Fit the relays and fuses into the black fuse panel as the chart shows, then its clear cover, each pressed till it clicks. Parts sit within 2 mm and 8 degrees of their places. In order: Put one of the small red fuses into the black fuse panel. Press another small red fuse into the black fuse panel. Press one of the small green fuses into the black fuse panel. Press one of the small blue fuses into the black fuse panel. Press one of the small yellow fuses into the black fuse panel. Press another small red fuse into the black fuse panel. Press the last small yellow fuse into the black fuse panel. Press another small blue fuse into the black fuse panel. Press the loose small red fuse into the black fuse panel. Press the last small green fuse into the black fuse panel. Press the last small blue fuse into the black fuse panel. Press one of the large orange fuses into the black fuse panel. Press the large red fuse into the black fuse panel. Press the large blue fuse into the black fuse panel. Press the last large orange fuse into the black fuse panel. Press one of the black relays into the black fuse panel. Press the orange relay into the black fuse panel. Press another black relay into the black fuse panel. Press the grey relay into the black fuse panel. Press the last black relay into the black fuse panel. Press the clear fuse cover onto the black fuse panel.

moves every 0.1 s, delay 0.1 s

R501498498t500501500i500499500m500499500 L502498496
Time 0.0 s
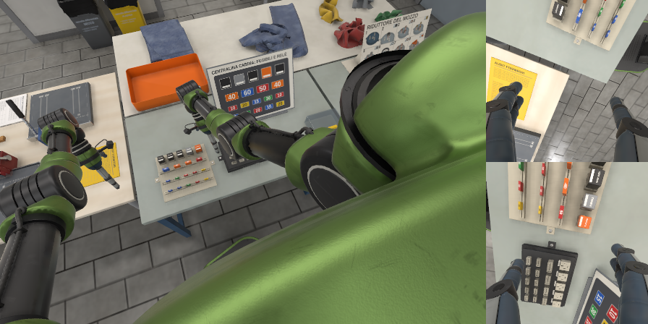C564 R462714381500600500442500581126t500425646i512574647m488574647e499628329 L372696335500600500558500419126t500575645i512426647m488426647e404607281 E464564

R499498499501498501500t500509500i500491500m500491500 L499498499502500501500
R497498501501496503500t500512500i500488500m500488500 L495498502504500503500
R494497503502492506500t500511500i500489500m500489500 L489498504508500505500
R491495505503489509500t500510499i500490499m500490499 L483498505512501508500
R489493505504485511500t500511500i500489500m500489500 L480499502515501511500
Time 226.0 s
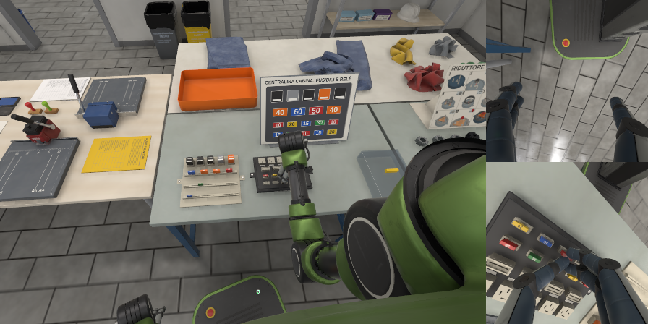C556 R543699363486597482433477430000t500495644i512508646m488502644e545656277 L431734233496600503523504403126t500575645i512426647m488426647e468643181 E479556

R499502499t500521488i500476487m500485492
R499503500t500521487
R499503500t500521488i500476486
R499503499
R498502499
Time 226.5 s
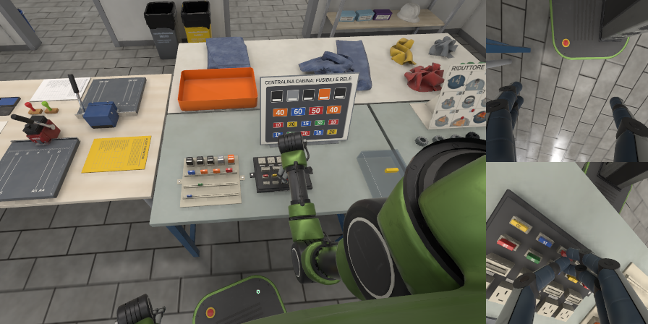C556 R543700364486597481433477429000t500496643i512507646m488500643e545656277 L431734233496600503523504403126t500575645i512426647m488426647e468643181 E479556

R498502500
R499501500
R501501501
R502501500
R502501499
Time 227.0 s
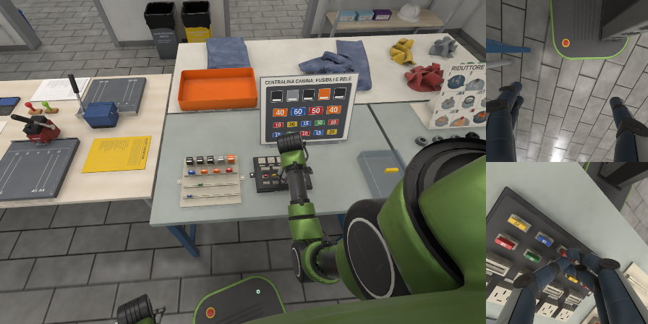C556 R542701364486597481433477429000t500496643i512507646m488500643e545656277 L431734233496600503523504403126t500575645i512426647m488426647e468643181 E479556

R501503499
R500506499
R500509499
R500511499
Rt500519489i500475486
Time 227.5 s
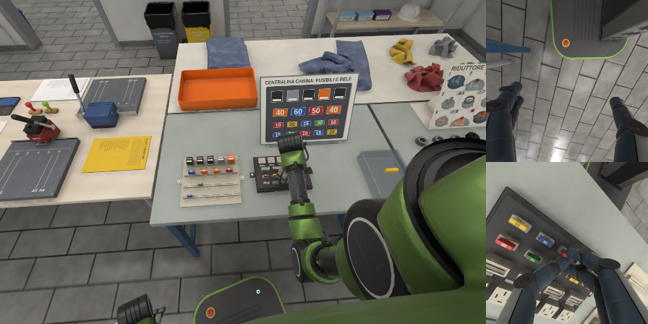C556 R543701364486597482433477429000t500496643i512507645m488500643e545656277 L431734233496600503523504403126t500575645i512426647m488426647e468643181 E479556

R500508499
R500504498t500522486i500478489
R500501498
R500500498
hold
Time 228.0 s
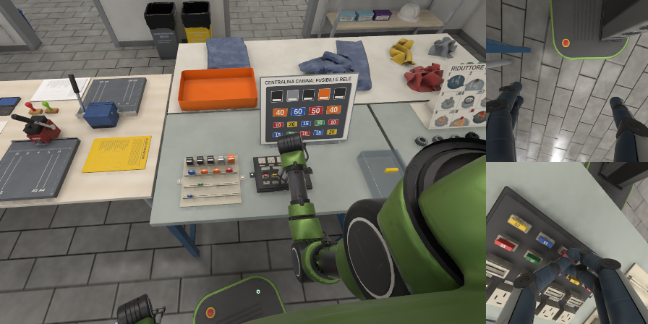C556 R543702364486597482433477429000t500497643i512508645m488500643e545656277 L431734234496600503523504403126t500575645i512426647m488426647e468643181 E479556

hold
hold
Rt500511494i500488496m500493497
Rt500501500i500499500m500499500
Rt500499500i500501500m500501500
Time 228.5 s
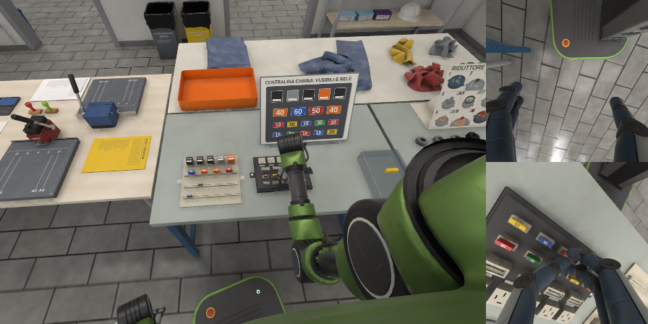C556 R543702364486597482433477429000t500497643i512508646m488500643e545656277 L431734233496600503523504403126t500575645i512426647m488426647e468643181 E479556

Rt500498500i500502500m500502500
Rt500497499i500503499m500503499
Rt500494501i500505500m500507501
Rt500491502i500506500m500509502
R500500500t500490503m500509502
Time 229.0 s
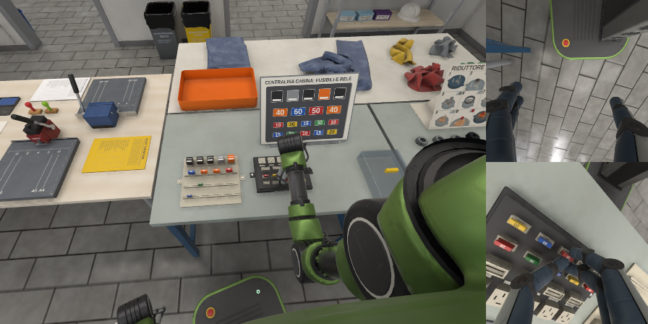C556 R543702364486597481433477429000t500494642i512512646m488504643e545656276 L431734233496600503523504403126t500575645i512426647m488426647e468643181 E479556

Rt500489504i500501501m500506502
R500501500t500489504i500499500m500504501
Rt500496501i500498500
hold
R500499500t500499500
